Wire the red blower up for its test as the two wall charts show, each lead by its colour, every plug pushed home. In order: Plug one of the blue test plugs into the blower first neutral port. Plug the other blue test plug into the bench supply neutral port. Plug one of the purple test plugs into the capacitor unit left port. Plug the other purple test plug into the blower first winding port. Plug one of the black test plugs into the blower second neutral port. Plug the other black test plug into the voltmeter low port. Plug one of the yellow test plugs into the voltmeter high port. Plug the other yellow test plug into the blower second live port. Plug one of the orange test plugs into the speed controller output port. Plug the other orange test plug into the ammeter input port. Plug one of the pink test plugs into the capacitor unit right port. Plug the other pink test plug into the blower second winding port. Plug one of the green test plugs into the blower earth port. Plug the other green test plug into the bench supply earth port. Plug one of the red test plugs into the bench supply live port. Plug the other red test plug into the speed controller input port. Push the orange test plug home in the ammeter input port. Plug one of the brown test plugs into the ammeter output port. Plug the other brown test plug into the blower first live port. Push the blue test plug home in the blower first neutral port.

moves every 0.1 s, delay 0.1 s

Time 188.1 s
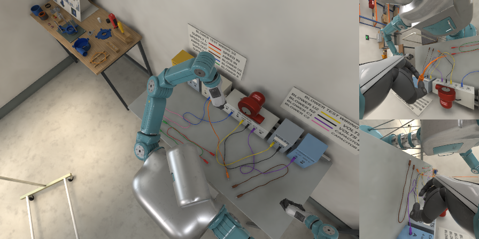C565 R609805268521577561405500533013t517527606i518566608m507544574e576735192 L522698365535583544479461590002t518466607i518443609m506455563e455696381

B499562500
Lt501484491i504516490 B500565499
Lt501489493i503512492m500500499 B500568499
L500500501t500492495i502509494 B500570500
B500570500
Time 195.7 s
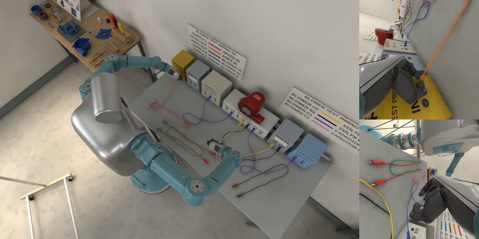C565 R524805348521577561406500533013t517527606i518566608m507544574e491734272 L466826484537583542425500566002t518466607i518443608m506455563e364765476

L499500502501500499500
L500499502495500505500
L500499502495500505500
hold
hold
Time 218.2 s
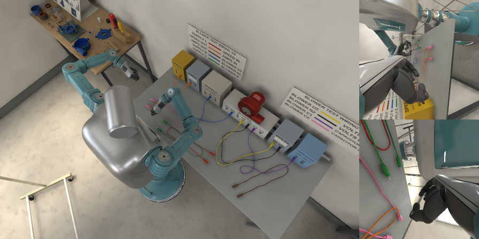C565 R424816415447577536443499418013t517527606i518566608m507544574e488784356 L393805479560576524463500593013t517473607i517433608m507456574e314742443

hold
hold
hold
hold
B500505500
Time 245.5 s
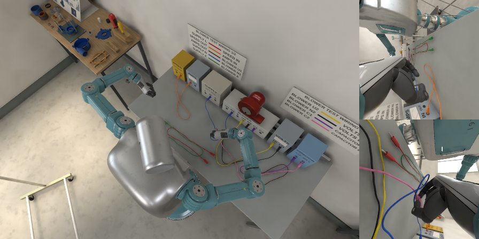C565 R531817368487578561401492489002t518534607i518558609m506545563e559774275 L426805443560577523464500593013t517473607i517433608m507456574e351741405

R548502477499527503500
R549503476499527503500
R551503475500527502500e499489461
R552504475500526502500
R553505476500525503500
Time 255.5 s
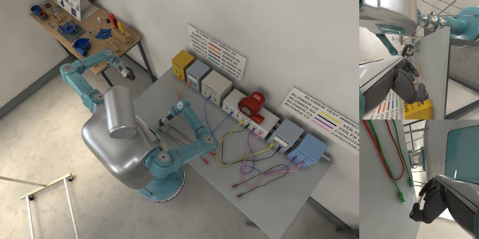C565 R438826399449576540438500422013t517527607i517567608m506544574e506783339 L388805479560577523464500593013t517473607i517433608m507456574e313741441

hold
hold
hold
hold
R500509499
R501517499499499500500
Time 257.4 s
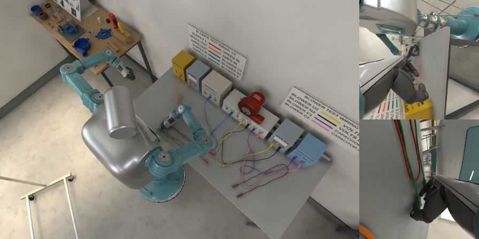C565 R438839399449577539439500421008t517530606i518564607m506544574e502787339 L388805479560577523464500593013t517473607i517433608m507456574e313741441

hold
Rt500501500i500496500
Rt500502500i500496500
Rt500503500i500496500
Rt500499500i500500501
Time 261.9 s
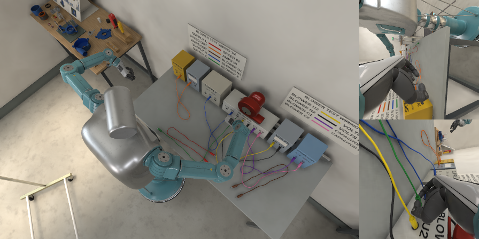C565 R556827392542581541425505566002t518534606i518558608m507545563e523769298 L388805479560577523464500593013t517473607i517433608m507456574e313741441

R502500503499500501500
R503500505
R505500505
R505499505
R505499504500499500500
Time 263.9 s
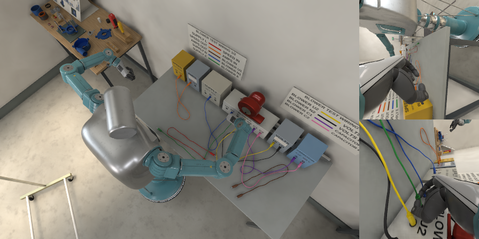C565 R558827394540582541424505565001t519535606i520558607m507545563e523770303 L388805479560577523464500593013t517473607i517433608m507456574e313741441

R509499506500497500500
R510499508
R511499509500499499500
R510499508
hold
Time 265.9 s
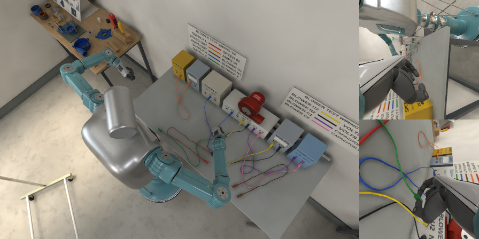C565 R536827369557579524457503590000t516536605i521558608m507545563e516764269 L388805479560577523464500593013t517473607i517433608m507456574e313741441

R522521494502515498500t504517491i502483489
R533522503501509498500
R533516506t503515492i503485491
R526510505t503517490i503483489
R519506503500500500500
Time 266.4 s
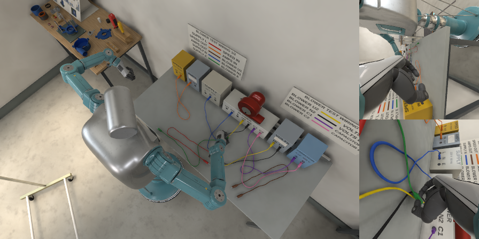C565 R547836365563576513479500598001t519535606i519558608m507545563e513773270 L388805479560577523464500593013t517473607i517433608m507456574e313741441

R511504502t502513493i503487493m500501499
Rt500509496i502490495
Rt499508496i502491496
hold
hold
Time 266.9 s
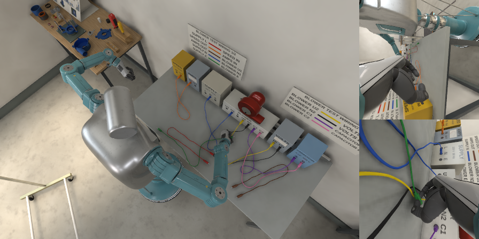C565 R551837366563576514479500598002t519535606i519558608m506546562e514773271 L388805479560577523464500593013t517473607i517433608m507456574e313741441

hold
Rt501507496i501492495m500499501
Rt500502499i500498497m500499505
Rt500495501i499505499m500499507
Rt499494500i498508499m500499510
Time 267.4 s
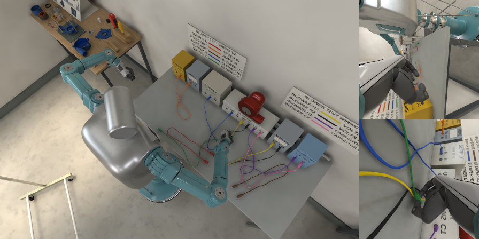C565 R551837366563576513479500598002t518534606i519558608m506545565e514773271 L388805479560577523464500593013t517473607i517433608m507456574e313741441

Rt499493501i498509500m500499508
hold
Rt500498500i500502500
hold
R501497500i500499500
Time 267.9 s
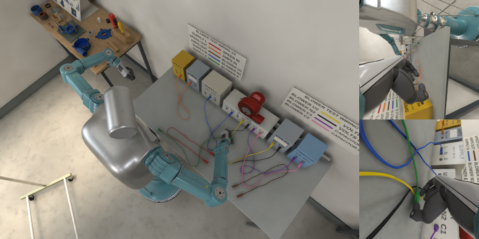C565 R551838366563576513479500598013t517527607i517567607m506543574e513773271 L388805479560577523464500593013t517473607i517433608m507456574e313741441

R501490500
R500483500
R499480500
R500480500
R500483500
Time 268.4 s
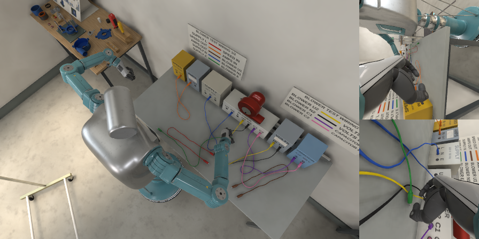C565 R551831366563576513479500598013t517527606i517567607m507543574e515768270 L388805479560577523464500593013t517473607i517433608m507456574e313741441

R500488500
hold
hold
R500500500
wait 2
R499500501500510500500
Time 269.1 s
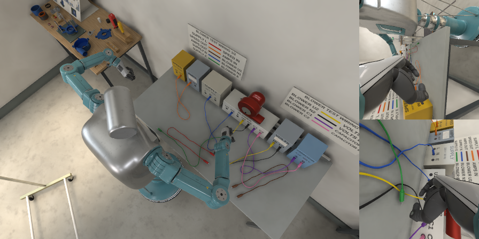C565 R551826366563576513479500598013t517527606i517567607m507543574e515767269 L388805479560577523464500593013t517473607i517433608m507456574e313741441

R499501501500521500500
R499500500500526500500
R499499500500527500500
R499500500500527500500
R499500500500525500500
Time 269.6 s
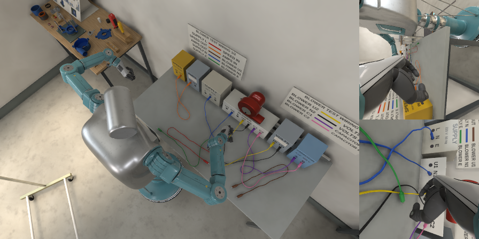C565 R551827365564577492512500599013t517527606i517567607m507543574e513776274 L388805479560577523464500593013t517473607i517433608m507456574e313741441

R496501500500520500500
R493502500500514500500e497512515
R495502500500507500500
hold
hold
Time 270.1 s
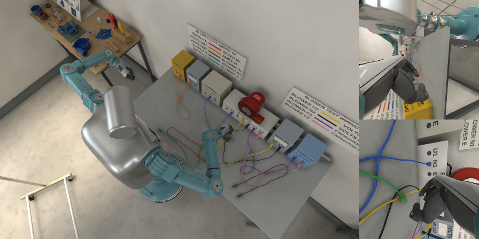C565 R548827364558577473542500591013t517527606i517567607m507543574e511785283 L388805479560577523464500593013t517473607i517433608m507456574e313741441

hold
hold
R501508499500492499500
R502516497500485499500
R502521496499484500500
R501521498500486500500
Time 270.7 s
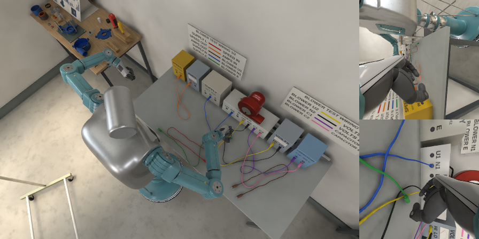C565 R549830364561576479533500595013t517527606i517567607m507543574e511783279 L388805479560577523464500593013t517473607i517433608m507456574e313741441

R500518500500491500500
R500514499
R500507500
hold
hold
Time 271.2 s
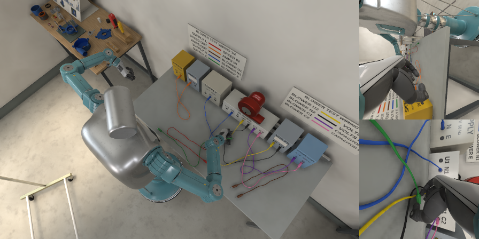C565 R549838364563576487520500598013t517527606i517567607m507543574e510783276 L388805479560577523464500593013t517473607i517433608m507456574e313741441

hold
hold
hold
Rt500505500i500495500
hold
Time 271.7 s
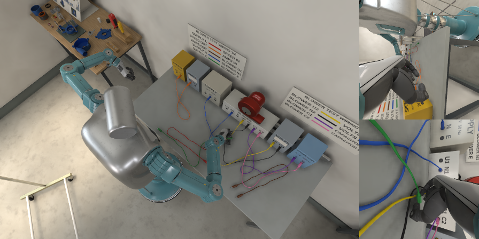C565 R549838364563576487520500598013t517527606i517567608m507543574e510783276 L388805479560577523464500593013t517473607i517433608m507456574e313741441

R500501500
Ri501494500
hold
Rt500501500i500499499
Rt500502500
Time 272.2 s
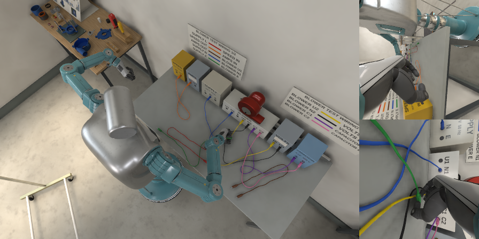C565 R549838364563576487520500598006t517532606i518563609m507543574e510783277 L388805480560577523464500593013t517473607i517433608m507456574e313741441

hold
Rt500502500
Rt500503500
Ri500499500
hold
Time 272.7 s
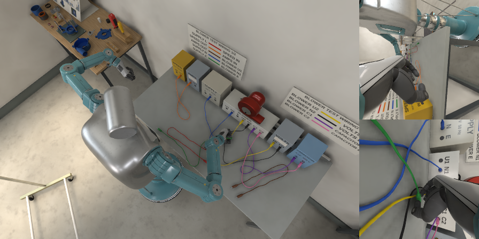C565 R549838364563576487520500598004t517535607i517565608m507543574e510783277 L388805479560577523464500593013t517473607i517433608m507456574e313741441

hold
hold
hold
Rt500497499i500498499
Rt501504496i502492496m500500498
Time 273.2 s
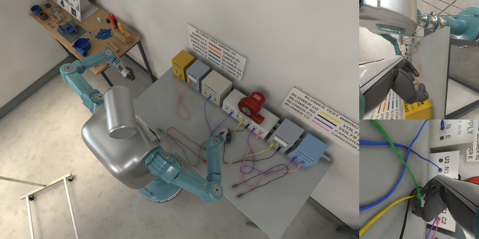C565 R549838364563576487520500598002t517537607i517565608m507543574e510783277 L388805479560577523464500593013t517473607i517433608m507456574e313741441

Rt502510493i503486493m500500497
Rt502515492i503483491m500500497
Rm500500497
Rm500500497
Rt502514492i503484491m500500497
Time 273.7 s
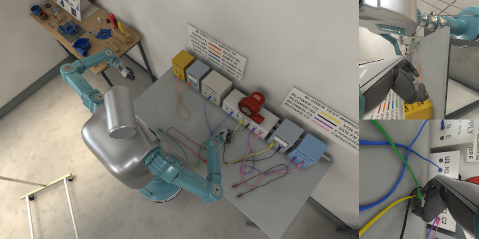C565 R549838364563576487520500598000t518538605i518562607m507543570e510783277 L388805479560577523464500593013t517473607i517433608m507456574e313741441

Rm500500497
Rm500500497
hold
Rm500500497
Rt503512494i495486492
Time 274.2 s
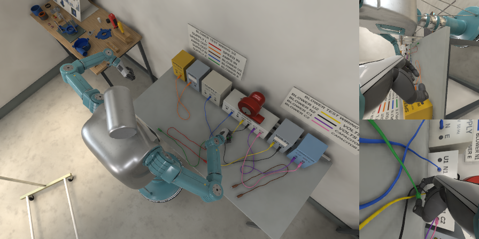C565 R550837364564576487520499598000t517539604i526561607m507544566e510783277 L388805479560577523464500593013t517473607i517433608m507456574e313741441

R498502499t502505498i494491495m500500501
R500497500499500499500t501494502i493499498m500500506
R501486501t501489503i495504500m500498508
R501478501t501489502i498506500m500500507
R501476500t501490502i498507501m500501505
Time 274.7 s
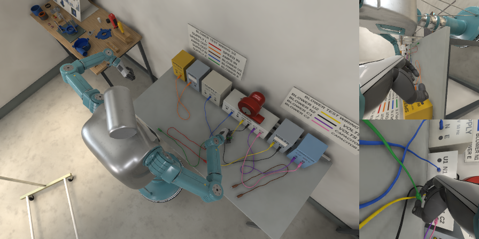C565 R550836364564576487520500598003t517534606i519561607m507543570e510782277 L388805479560577523464500593013t517473607i517433608m507456574e313741441

R500481500t500496500i499503500
R500489500
Rt500501499i500499500
hold
Rt500501500
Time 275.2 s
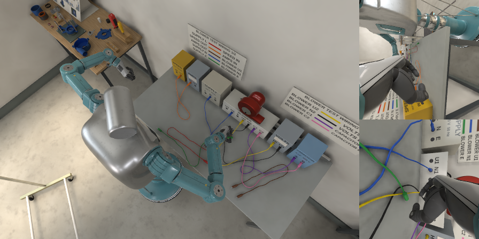C565 R550828364564576487520500598014t517526607i517567607m507544574e512779276 L388805479560577523464500593013t517473607i517433608m507456574e313741441

hold
hold
hold
R504508502500496501500
R507516504500492501500
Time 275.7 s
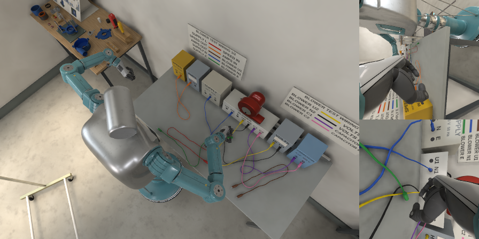C565 R550828365564576487520500598013t518527607i517567608m507544574e512779276 L388805479560577523464500593013t517473607i517433608m507456574e313741441

R506520503500492501500
R503521502501494501500
R501517501501496501500
R500512501
R500506500
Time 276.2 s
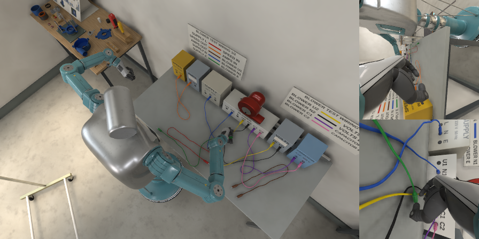C565 R552837366564577495509500600013t518527607i517567608m507544574e511781276 L388805479560577523464500593013t517473607i517433608m507456574e313741441

hold
hold
hold
hold
Ri500499500
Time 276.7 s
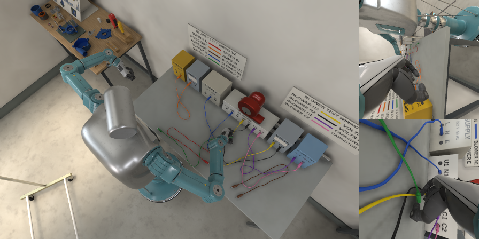C565 R552838366564577495509499600013t518527607i517567608m507544574e511781276 L388805479560577523464500593013t517473607i517433608m507456574e313741441

Rt500504500i501495500
hold
Rt500504500i501495500
R499502499i501494500
Rt500502500i501494499
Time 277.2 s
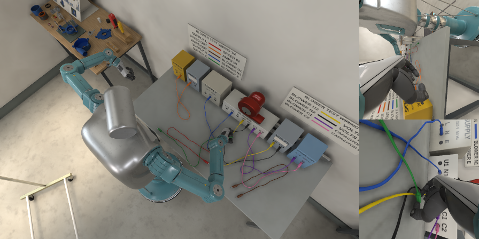C565 R552838366564577495509499600009t518531607i517565609m507544574e511781276 L388805479560577523464500593013t517473607i517433608m507456574e313741441

Ri500498499
Rt500502500
R500502498499500500500t500502500
Rt500503500
R499502499
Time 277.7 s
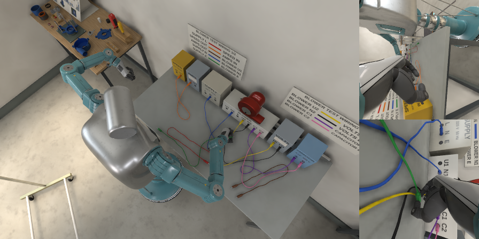C565 R552838366564577495509499600005t517534607i517564609m507544574e511781276 L388805479560577523464500593013t517473607i517433608m507456574e313741441

Rt500502500
Rt500502500
hold
hold
Rt500497499
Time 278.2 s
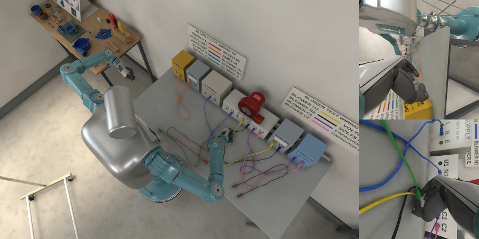C565 R552838366564577495509499600003t518536607i517564609m507544574e511781276 L388805479560577523464500593013t517473607i517433608m507456574e313741441

Rt501504496i502492496m500500498
Rt502510493i503486492m500500497
Rt502515491i504482490
Rm500500497
Rm500500497
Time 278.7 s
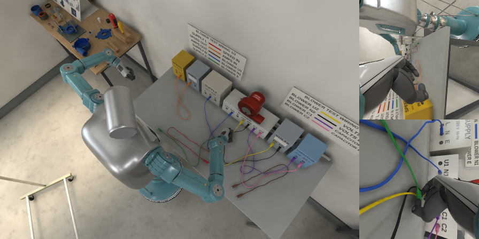C565 R552838367564577495509499600001t518537604i518562608m507544572e511781276 L388805479560577523464500593013t517473607i517433608m507456574e313741441

Rm500500497
Rt502514492m500500497
Ri504483490m500500497
R500499498
R500489498m500500497
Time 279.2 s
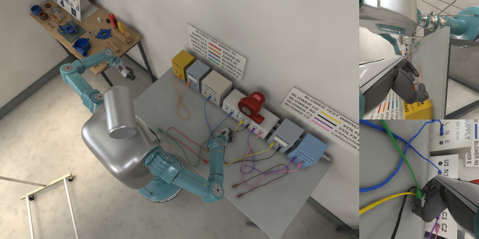C565 R552838367564577495509499600000t518538605i518562608m507544567e511781276 L388805479560577523464500593013t517473607i517433608m507456574e313741441

R499476499499498500500
R499465502499489501500m500500497
R497463505499479502500
R493470511499473502500
R490480517498472502500
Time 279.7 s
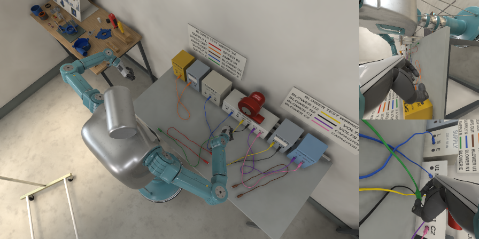C565 R551826367563578503494501600000t519538605i518561608m507544564e515771272 L388805479560577523464500593013t517473607i517433608m507456574e313741441

R490490523498471502500
R494498526498471502500
R502505527498473502500
R509509526498474501500
R516511526499476501500
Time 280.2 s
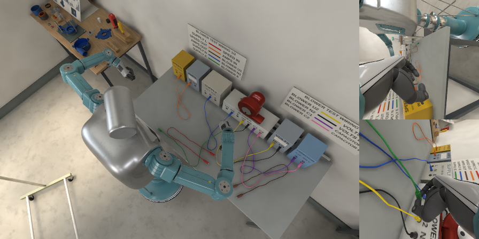C565 R547822380552580529446504584000t519538605i518561608m507544563e521764279 L388805479560577523464500593013t517473607i517433608m507456574e313741441

R521512525499480500500
R520509522500488500500
R516506517
R509502509
R503500503
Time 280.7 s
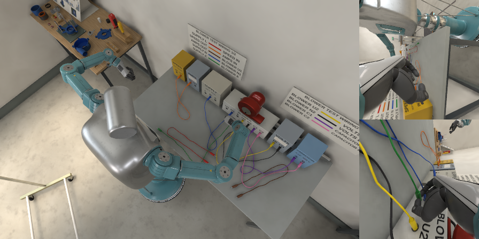C565 R556827392541581542425504566000t519538605i518561608m507544563e522771298 L388805480560577523464500593013t517473607i517433608m507456574e313741441

hold
hold
hold
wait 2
R501501500
hold
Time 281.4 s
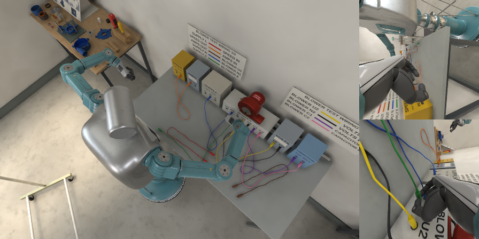C565 R557827393542581542425505566000t519538605i518561608m507544563e522771299 L388805479560577523464500593013t517473607i517433608m507456574e313741441

hold
R500500499
hold
hold
R503500500500499500500
R506499500500499499500
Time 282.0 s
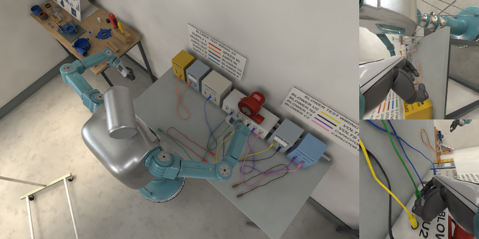C565 R557827393541581542425505566000t519538605i518561608m507544563e522771299 L388805479560577523464500593013t517473607i517433608m507456574e313741441

R509499505
R511500509
R510500509500499500500
R508500506
R504500503
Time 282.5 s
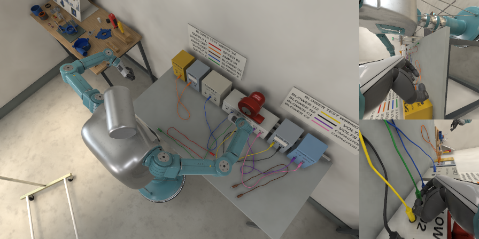C565 R561827396541581542424505564000t519538605i518561608m507544563e522772305 L388805480560577523464500593013t517473607i517433608m507456574e313741441

hold
R502501502501499500500
hold
hold
hold
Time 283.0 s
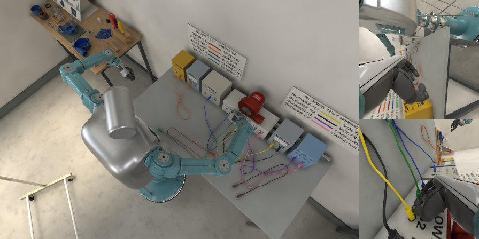C565 R561827396541580543423506564000t520538605i518561608m507544563e522772306 L387805479560577523464500593013t517473607i517433608m507456574e313741441

hold
hold
hold
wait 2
R506501505500498500500
R509500508500497500500
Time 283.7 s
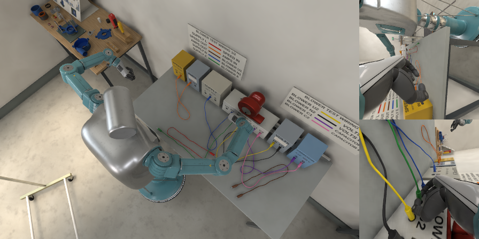C565 R561827396542580543423506564000t520538605i518561608m507544563e522772306 L387805479560577523464500593013t517473607i517433608m507456574e313741441

R512500509501497500500
R512500509
R511500508
hold
R511500507501501500500
